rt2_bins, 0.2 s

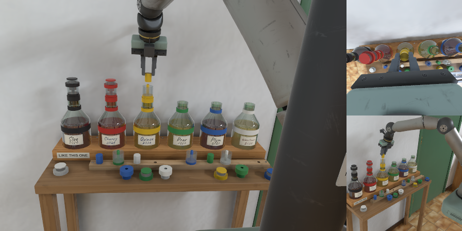R 668 235 1057, 34 -1 -94, -3 -100 0, 22. Base. Camera -205 273 1228, 92 -14 -35, -13 -99 6

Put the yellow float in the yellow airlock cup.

0 128 128 120 128 128 128 211 128 128 128
